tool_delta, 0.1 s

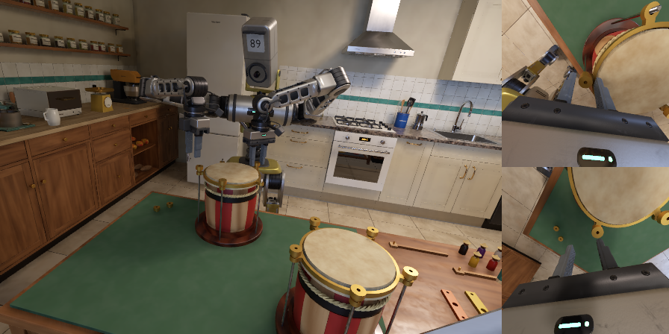R -169 285 840, -2 100 0, 68 2 -74, 41. L 51 328 911, 0 100 0, -83 0 -56, 34. Base. Camera 572, 3 36 93, 100 -8 0

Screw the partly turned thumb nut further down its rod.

R491475498502499506499 L499501499499499440500
